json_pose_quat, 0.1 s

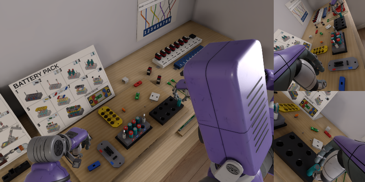R 433 -325 91, 0 0 -100, 98 21 0, 18, tips 15 31 124, 23 64 125, 6 64 125, -10 40 66. L 487 207 184, 0 0 -100, -46 89 0, 19, tips 15 -30 124, 24 -63 125, 6 -64 125, -10 -40 66. Base. Camera 108 333 889, 47 -49 -73, -70 -71 3
{"right": {"position": [0.433, -0.325, 0.091], "rotation": [0.002, 0.630, 0.777, 0.001], "gripper": 0.018, "thumb": [0.015, 0.031, 0.124], "index": [0.023, 0.064, 0.125], "middle": [0.006, 0.064, 0.125], "ring": [-0.010, 0.040, 0.066]}, "left": {"position": [0.487, 0.207, 0.184], "rotation": [0.001, -0.239, 0.971, 0.000], "gripper": 0.019, "thumb": [0.015, -0.030, 0.124], "index": [0.024, -0.063, 0.125], "middle": [0.006, -0.064, 0.125], "ring": [-0.010, -0.040, 0.066]}, "base": [0.000, 0.000, 0.000]}

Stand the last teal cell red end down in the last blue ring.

{"right": {"position": [0.433, -0.325, 0.088], "gripper": 0.012, "thumb": [0.015, 0.035, 0.124], "index": [0.023, 0.060, 0.125], "middle": [0.006, 0.060, 0.125]}, "left": {"position": [0.486, 0.207, 0.184]}}
